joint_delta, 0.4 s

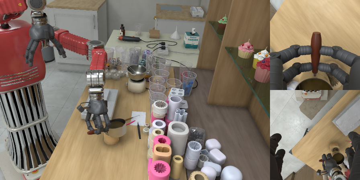R joints 141 5 -100 73 132 -98 -23, 469 44 391, 0 0 -100, 0 100 0, 126, tips 18 -74 147, 18 74 147, -18 74 147, -18 -74 147. L joints 99 19 -86 56 -94 73 -142, 752 112 129, 29 -19 -94, -96 -4 -29, 8, tips 19 13 130, 18 -11 130, -18 -12 131, -18 14 131. Torso joints 310. Camera 1416 -281 830, -63 56 -53, 64 76 4

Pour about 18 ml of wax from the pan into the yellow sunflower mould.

L500540489592452455556492t500484490i500528478m500529475r500470476
